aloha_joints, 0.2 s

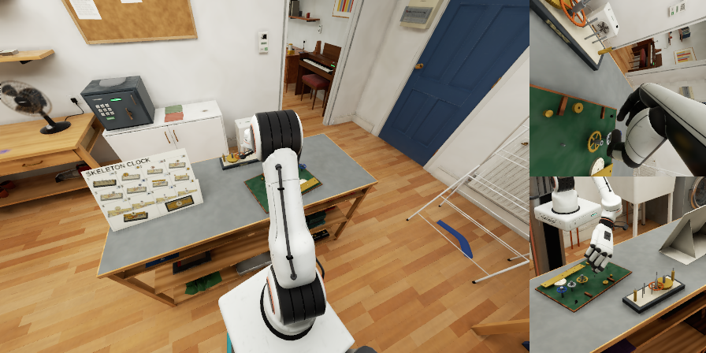R joints 19 34 95 -78 48 38, 623 -363 113, -38 -45 -81, 82 -57 -7, 9, tips 24 44 154, 25 89 157, 8 61 105, -14 57 93, -30 56 84. Torso joints 535. Camera 11 113 783, 60 -36 -72, -52 -86 0
[0.333, 0.591, 1.664, -1.356, 0.837, 0.655, 0.07, 0.024, 0.044, 0.154, 0.025, 0.089, 0.157, 0.008, 0.061, 0.105, -0.014, 0.057, 0.093, -0.030, 0.056, 0.084, 0.535]

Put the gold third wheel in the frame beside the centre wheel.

[0.370, 0.550, 1.816, -1.580, 0.772, 0.899, 0.07, 0.024, 0.045, 0.154, 0.025, 0.088, 0.157, 0.009, 0.061, 0.105, -0.014, 0.058, 0.093, -0.030, 0.055, 0.084, 0.535]
